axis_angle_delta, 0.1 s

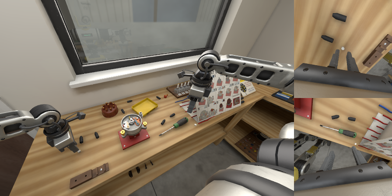R 329 -380 188, 0 0 -100, 53 -85 0, 55. L 459 158 54, 0 0 -100, -97 -25 0, 24. Base. Head -27 38. Camera 117 -39 504, 71 -35 -61, -45 -89 0

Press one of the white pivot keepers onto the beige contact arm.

right position: 0.0 0.0 0.0
left position: 0.0 0.0 -1.1
